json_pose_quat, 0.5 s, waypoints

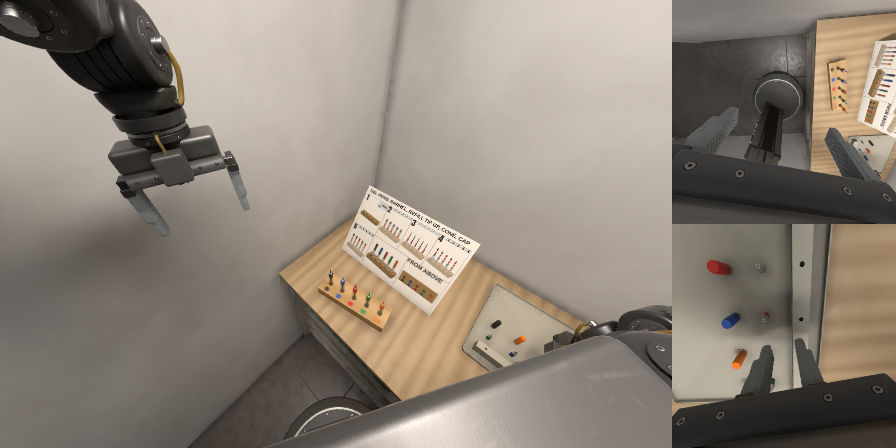R 124 -594 87, 0 1 -100, -68 74 0, 28. L 430 119 543, -8 -2 -100, 25 -97 0, 110. Base. Camera 128 -20 789, 67 -17 -72, -24 -97 0
{"right": {"position": [0.124, -0.594, 0.087], "rotation": [0.002, -0.364, 0.932, 0.002], "gripper": 0.028}, "left": {"position": [0.430, 0.119, 0.543], "rotation": [0.005, 0.991, 0.125, -0.043], "gripper": 0.110}, "base": [0.000, 0.000, 0.000]}

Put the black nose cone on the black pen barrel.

{"right": {"position": [0.059, -0.667, 0.059], "rotation": [-0.001, -0.476, 0.880, 0.002]}}
